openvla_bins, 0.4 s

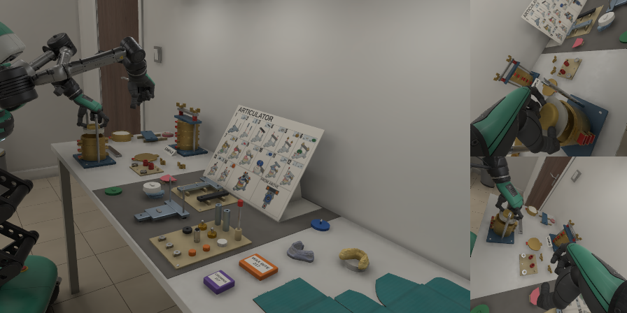R -328 -161 1241, -7 95 32, -2 -32 95, 26, tips 17 18 107, 16 76 107, 6 44 74, -10 40 66, -22 39 59. L -558 -110 1462, -7 91 41, -99 -1 -15, 28, tips 16 -18 107, 16 -77 108, 7 -45 63, -10 -43 55, -22 -42 51. Base. Camera 513, 6 -95 -31

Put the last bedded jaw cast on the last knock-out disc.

128 128 128 128 128 128 71 128 128 128 128 128 128 128 128 128 128 128 128 128 128 128 126 133 128 128 126 127 34 128 128 128 128 128 128 128 128 128 128 128 128 128 128 128 128 128 128
